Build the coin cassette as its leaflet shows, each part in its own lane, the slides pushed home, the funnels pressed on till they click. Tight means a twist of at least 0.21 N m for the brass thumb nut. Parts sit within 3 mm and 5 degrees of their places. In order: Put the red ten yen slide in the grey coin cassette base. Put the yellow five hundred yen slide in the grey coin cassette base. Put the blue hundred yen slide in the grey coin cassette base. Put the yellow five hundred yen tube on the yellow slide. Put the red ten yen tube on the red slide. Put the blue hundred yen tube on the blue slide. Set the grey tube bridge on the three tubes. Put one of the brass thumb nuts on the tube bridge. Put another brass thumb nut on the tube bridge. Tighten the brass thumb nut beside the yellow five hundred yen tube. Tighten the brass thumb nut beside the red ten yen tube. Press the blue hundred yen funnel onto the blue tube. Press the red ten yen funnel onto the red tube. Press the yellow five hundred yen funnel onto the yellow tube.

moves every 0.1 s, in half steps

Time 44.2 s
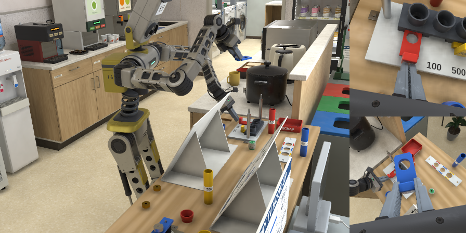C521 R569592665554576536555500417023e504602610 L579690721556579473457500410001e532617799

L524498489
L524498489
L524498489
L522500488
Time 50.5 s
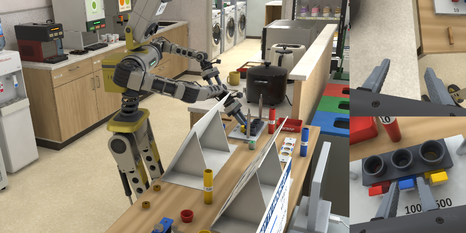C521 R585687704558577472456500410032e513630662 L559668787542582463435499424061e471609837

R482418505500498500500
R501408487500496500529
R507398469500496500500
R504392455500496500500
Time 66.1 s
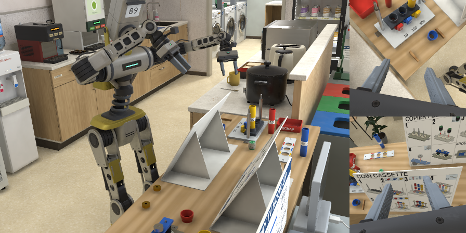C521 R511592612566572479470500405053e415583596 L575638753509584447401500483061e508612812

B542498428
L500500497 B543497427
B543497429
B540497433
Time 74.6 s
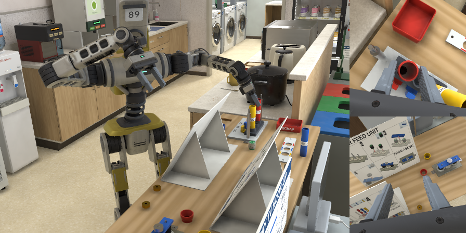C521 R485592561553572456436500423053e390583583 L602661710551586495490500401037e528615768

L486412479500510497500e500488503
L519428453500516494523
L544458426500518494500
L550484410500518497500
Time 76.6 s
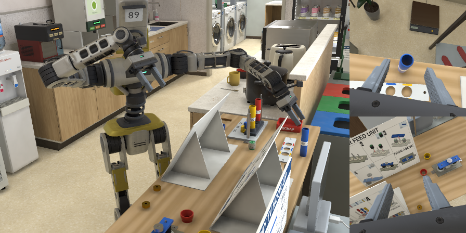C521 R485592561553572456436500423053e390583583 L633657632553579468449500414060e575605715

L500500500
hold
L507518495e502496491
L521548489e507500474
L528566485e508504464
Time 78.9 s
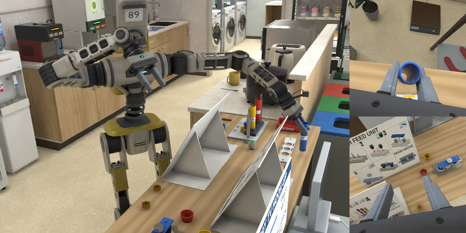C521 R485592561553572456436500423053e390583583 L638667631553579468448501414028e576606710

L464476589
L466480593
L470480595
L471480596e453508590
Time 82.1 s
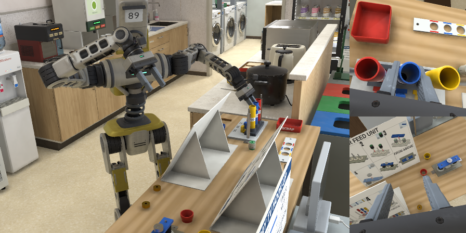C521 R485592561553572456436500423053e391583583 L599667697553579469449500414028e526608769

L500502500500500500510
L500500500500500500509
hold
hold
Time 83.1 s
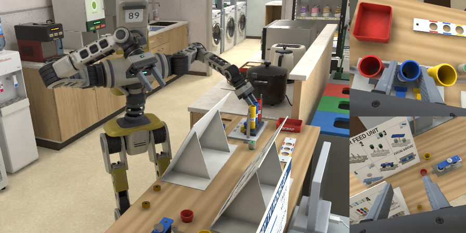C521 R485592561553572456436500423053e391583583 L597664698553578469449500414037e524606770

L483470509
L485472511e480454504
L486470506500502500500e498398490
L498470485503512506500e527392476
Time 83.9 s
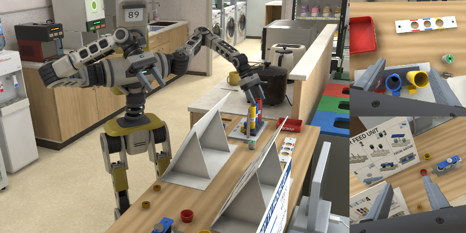C521 R485592561553572456436500423053e390583583 L600653687535586463427500431075e537586762

L542522408519554515500e617538426
L539538414522554512500e607544416
L534548419522554509500e594550410
L530556427523552508500
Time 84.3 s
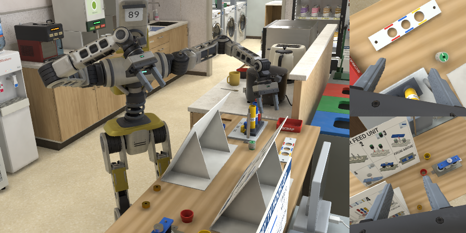C521 R485592561553572456436500423053e390583583 L608661668511594468406500466075e561595744

L528558431524552503500
L530560435524554500500
L533560438525554499500
L537558439525552496500
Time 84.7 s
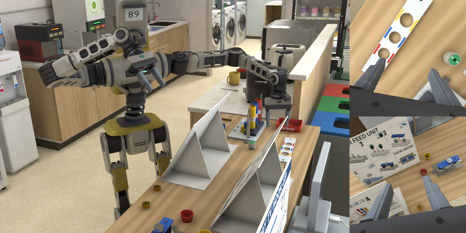C521 R485592561553572456436500423053e390583583 L615674654499599484400499506075e574607720

L539554440524552495500
L536542449520544494500
L531528461514532494500
L519514479508516494500
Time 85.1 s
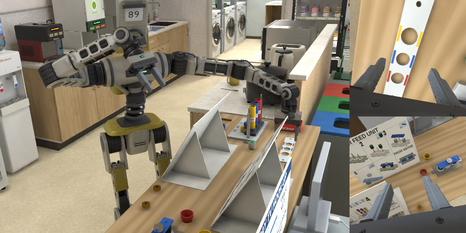C521 R485592561553572456436500423053e390583583 L621683644498600498406499535075e576616697

L508504494
L503500503500500497500
hold
L500500500
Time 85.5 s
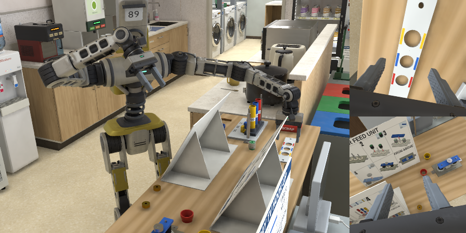C521 R485592561553572456436500423053e390583583 L623684642500600500408500539075e576616696

L500504500
L502524504
L505546507
L506550508
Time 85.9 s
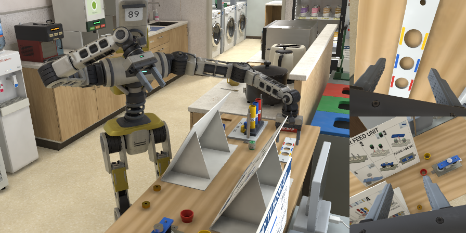C521 R485592561553572456436500423053e390583583 L623689643500600500408500539075e576618695

L502542507
L500530506
L502520504
L501510501
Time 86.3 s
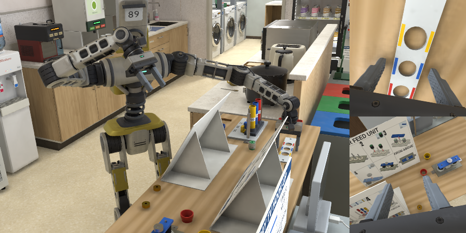C521 R485592561553572456436500423053e390583583 L624696644500600500408500539075e575621694

hold
L500500500
hold
L500500500500502500460
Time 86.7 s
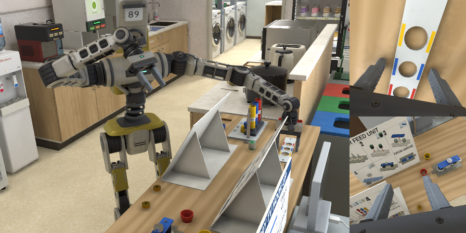C521 R485592561553572456436500423053e390583583 L624696644500600500408500539072e575621694

L500500500500502500460
L500500500500500500460
L500500500500500500490
L500500500500500500490
L500500500500500500490
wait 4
L500476500
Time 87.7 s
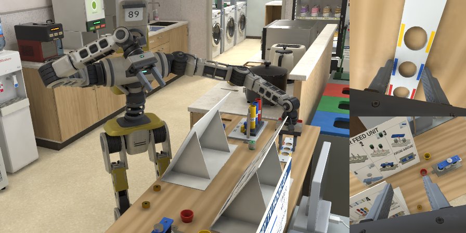C521 R485592561553572456436500423053e390583583 L624696644500600500408500540049e575621694

L499450504
L491434530
L481428559
L476428576
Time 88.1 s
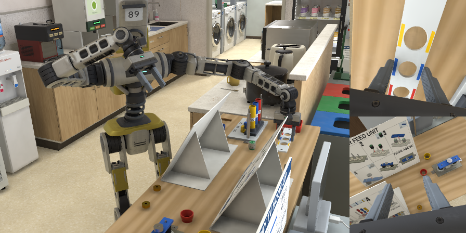C521 R485592561553572456436500423053e390583583 L622684650501600500408501540049e576615705

L473430576499502501500
L470432576
L470432576
L469432578501502501500
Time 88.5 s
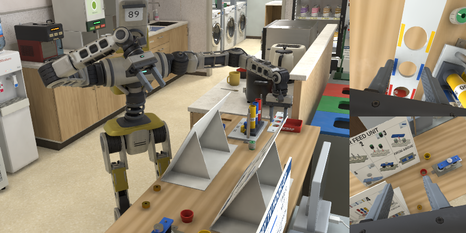C521 R485592561553572456436500423053e390583583 L616669667501600499409501541049e572605725

L469430575
L466432575e460472572
L462436577
L452448578500502503500
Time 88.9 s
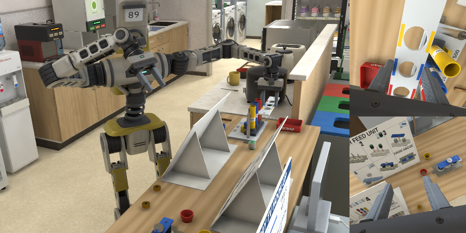C521 R485592561553572456436500423053e390583583 L608654683501600500409501542049e564598740

L448462577
L447492566500502500500
L454516550500502500500
L473518527
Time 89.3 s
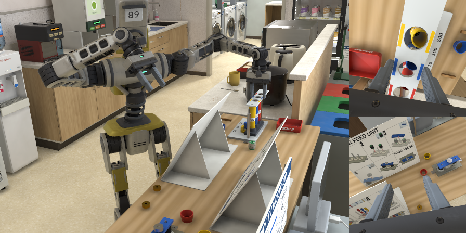C521 R485592561553572456436500423053e390583583 L597652697501600500410501543049e552592753

hold
hold
L500500500
hold
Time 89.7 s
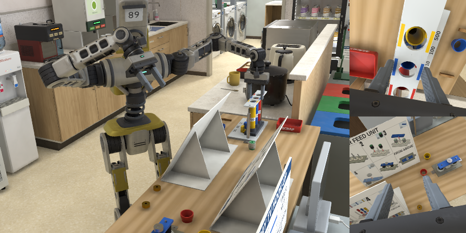C521 R485592561553572456436500423053e390583583 L596653698500600499410501543049e550591754

L499508501501502501500e503508500
L499516499
L500516497
L500510500
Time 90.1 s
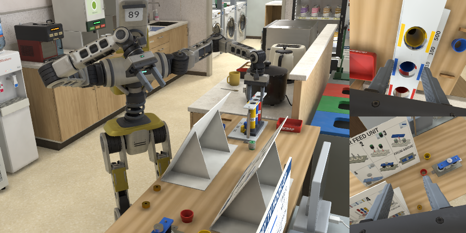C521 R485592561553572456436500423053e390583583 L596655698500600500410500544049e551593754

L500508500
L500508500
L500510500
L499510501
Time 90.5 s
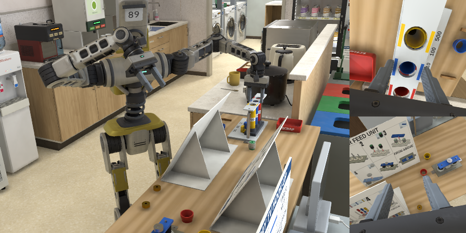C521 R485592561553572456436500423053e390583583 L596657698500600500410500544049e551593754

L500516500
L500520500
L500518500
L500512500
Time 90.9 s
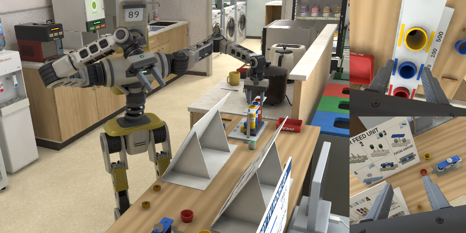C521 R485592561553572456436500423053e390583583 L596661698500600500410500544049e552593753

L500506500
hold
hold
L500502500500500500512
L500500500
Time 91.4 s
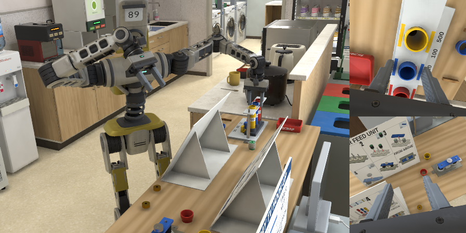C521 R485592561553572456436500423053e390583583 L596661698500600500410500544049e552593753

hold
hold
hold
hold
R497530494503490506500 L500470500
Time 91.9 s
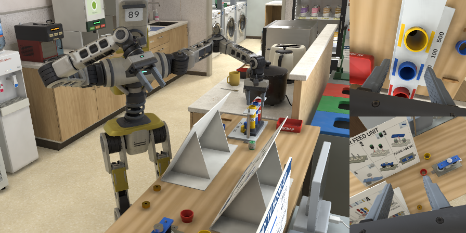C521 R485592561554572456437500422053e390583583 L596661698500600500410500544061e552593753

R494564489509478511500 L500442494499500501500
R489594482513468518500 L491430462494496503500
R489608479514462524500 L483434427490492505492e529514475
R489616476512460525500 L475440409489492506500e537522469
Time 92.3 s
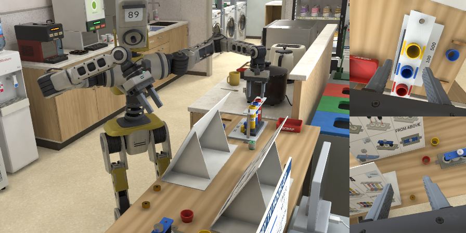C521 R483613557550583476458500409053e389592581 L594646688498600495409500541053e554593751

R486618476511458526500 L469444406489492506500
R485618478508458527500 L461448407487492505500
R483618477507458528500 L455452407487492505500
R483616477504458528500 L450456407487492505500
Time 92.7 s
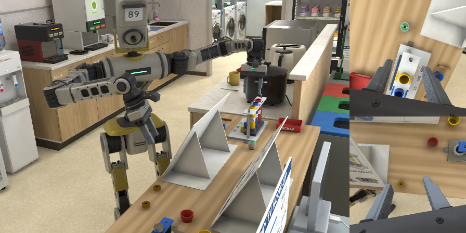C521 R480639552536593496488501401053e393601579 L585635668495599486406500535053e562597743

R483614474501460528500 L445460409486494506500
R482614472498460528500 L441464410487494505500
R482614472495458528500 L438466410487492505500
R483614471494458527500 L434468412487492505500
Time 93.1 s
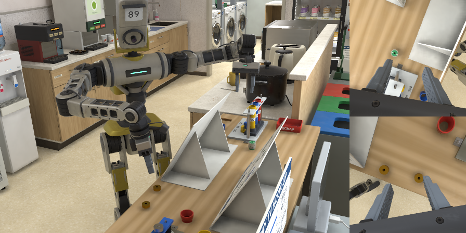C521 R476664546516599503519500402053e403609579 L572627648492597476405500530053e570601729

R483610471493460526500 L431470415485492505500
R485590475492466523500 L427472417485490505500
R489566482492476517500 L425474420485490505500
R495536487495486509500 L420478421485492505500
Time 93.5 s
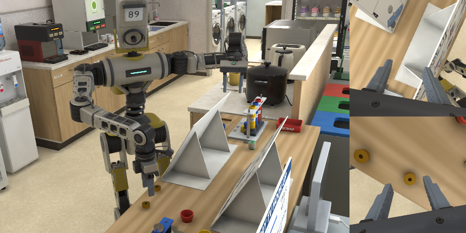C521 R473682542500600500540500408053e413616581 L556621630491593465403500523053e576605712

L418478424483492504500
L416480426483490504500
L414482428483490504500e498496411
L412484430483490504500
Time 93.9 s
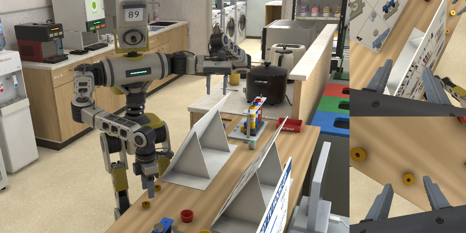C521 R473682541500600500541500409053e414617581 L538617614492588454401500516053e577606693

L412482433480488504500
L411484434480488504500
L413484436479488502500
L421486441482490502500
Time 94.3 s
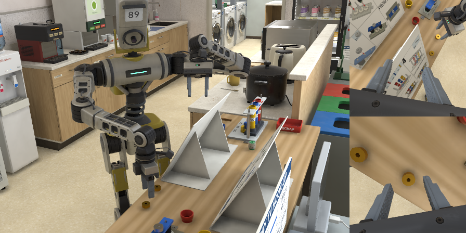C521 R473682541500600500541500409053e414617581 L519613599496581441400500508053e572604672

L436488452485492502500
L465492473490494502500
hold
hold
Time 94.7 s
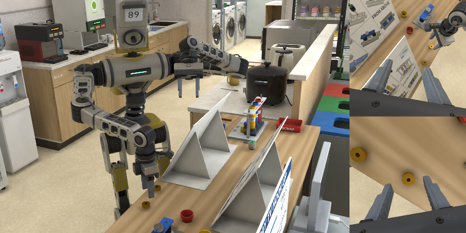C521 R473682541500600500541500409053e414617581 L512612595497577436400499504053e568603663

hold
R494528497
R489552498
R489558498
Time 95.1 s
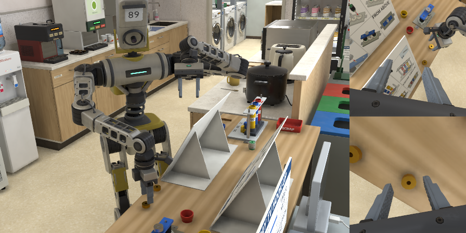C521 R472689541500600500541500409053e414619582 L512612595497577436400499504053e568603663

R490546496
R494534497 L500500500
R496522499
R497512500
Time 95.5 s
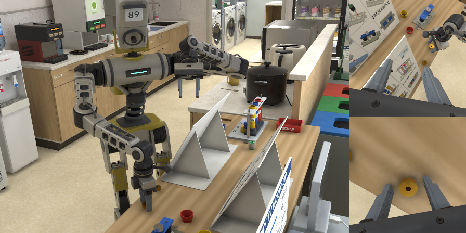C521 R471696540500600500541500409053e415623583 L512612595497577436400499504053e568603663

hold
hold
hold
R500500500500500500460
R500500500500500500460
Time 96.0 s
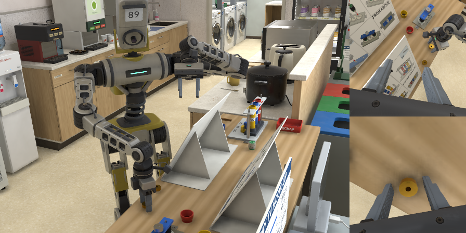C521 R470696540500600500541500409038e415623583 L512612595497577436400499504053e568603663

R500500500500500500462
hold
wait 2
R501474499
R497450503
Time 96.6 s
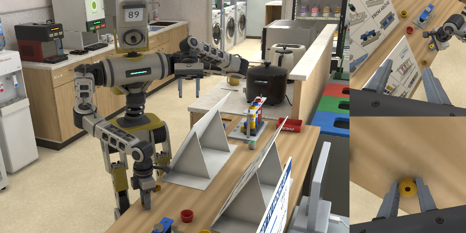C521 R471694540500600500541500409029e414622582 L512612594497577436400499504053e568604663

R480436525500490500500
R461436548500480500500 L497502497500502500500
R446442562503478500500 L484508485507508498500
R442450569503480500500 L469516472517516496500
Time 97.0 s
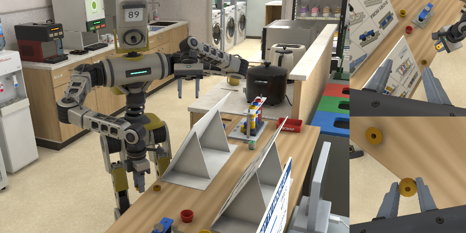C521 R463681549500600499551499414029e399616580 L511613593495578438400500507053e567604661

R442456569501480501500 L454524458522524496500
R441458570501478501500 L444532448525526496500
R442456572503478500500 L438538440527526495500
R441456573503480500500e424474520 L434544436525526493500
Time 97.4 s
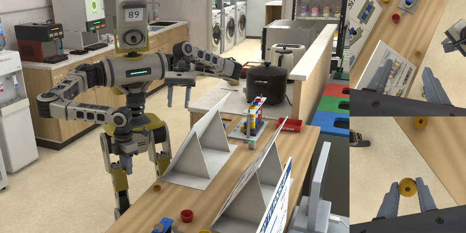C521 R451671564500600499564499423029e381611582 L500620582488589456403500525053e557603647

R442456572501480501500e434470521 L434554436524528492500
R441454570501478501500e439478525 L437562439521526492500
R442452569501478501500e435482530 L441572446519526491500
R443452567501480501500 L446580453518526489500
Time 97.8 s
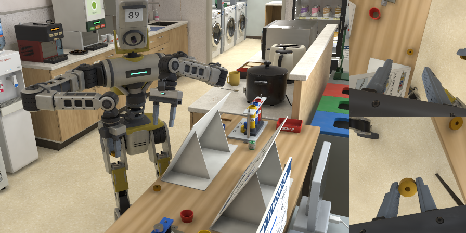C521 R438661579500600499575499434029e366606588 L486633569487596475410499544053e539604634

R452458561501482501500 L455590461517524488500
R460466550501484501500 L465598470517522488500
R476480529501490501500 L474604481515522489500
L481608491512522490500
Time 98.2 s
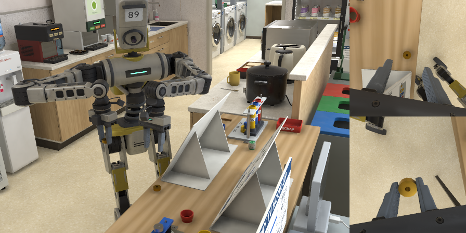C521 R429654590500600499582500443029e357603593 L478654563492599490419500559053e523609627

L492612500509520490500
L499608507509518490500
L502596513508516491500
L502576513505512494500
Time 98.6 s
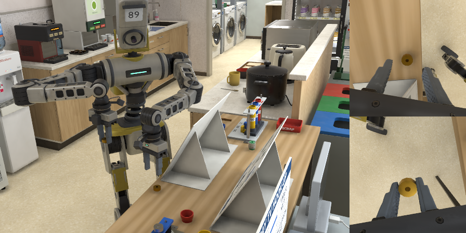C521 R429654590500600500582500443029e358603593 L476677564499600499429500570053e515618626

L503544508503506497500
hold
L500500500
hold
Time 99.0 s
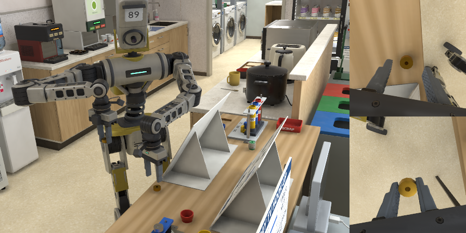C521 R429654590500600500582500443029e358603593 L477682565500600500431500572053e514621627

L503504500
L504526504
L507550507
L507556507
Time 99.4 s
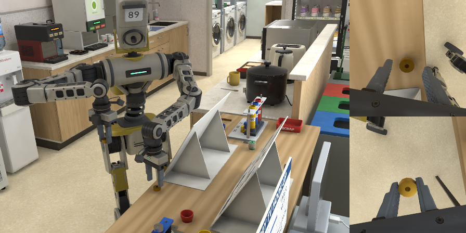C521 R429654590500600500582500443029e358603593 L478689566500600500430500572053e514624627

R500500500 L507546504
L504532504
L502522504
L503512503
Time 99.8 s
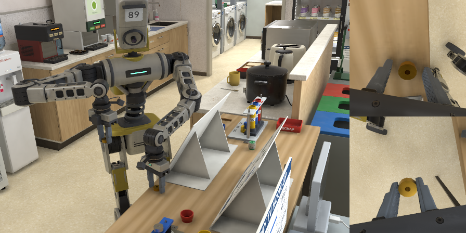C521 R429654590500600500582500443029e358603593 L479696567500600500430500572053e514628629

hold
hold
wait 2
L500500500500500500460
L500500500500500500460
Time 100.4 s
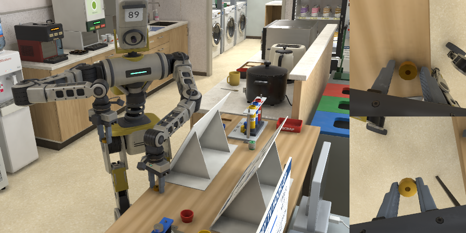C521 R429654590500600500582500443029e358603593 L479696567500600500430500572030e514628629

L500500500500500500460
L500500500500500500490
L500500500500500500490
L500500500500500500490
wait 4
R519484515501496499500 L500476500
R538466530501490499500 L500448497500498500500
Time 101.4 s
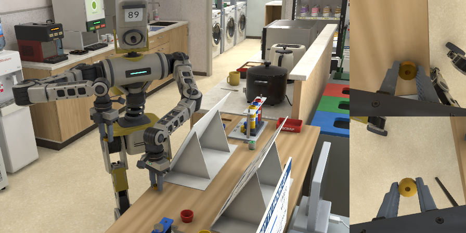C521 R432652592500600500583500445029e359603592 L479693567500600500430500572028e515627628

R550454540500486500500 L499428480497486503500
R556450546500486500500 L497418465496474504500
R558448546500486500500e572462469 L504402455493466507500
R558448546500486500500 L515394454490460507500
